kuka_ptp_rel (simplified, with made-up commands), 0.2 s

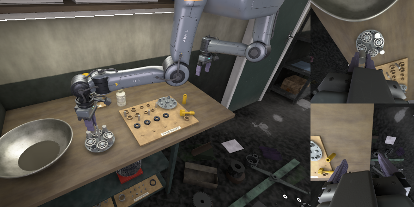R joints -19 -2 -5 108 69 -87 -65, 273 -281 1001, 0 0 -100, 0 -100 0, 94. L joints -1 -3 55 89 15 -86 -21, 242 553 978, 0 -1 -100, 74 -67 0, 22. Torso joints 740. Base. Camera -345 695 1519, 60 -53 -60, -63 -77 4

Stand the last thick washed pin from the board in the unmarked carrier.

L: PTP_REL {A1 2.18, A2 1.50, A3 3.14, A4 -5.77, A5 -0.77, A6 3.24, A7 -0.55}
L: GRIP(0.0)
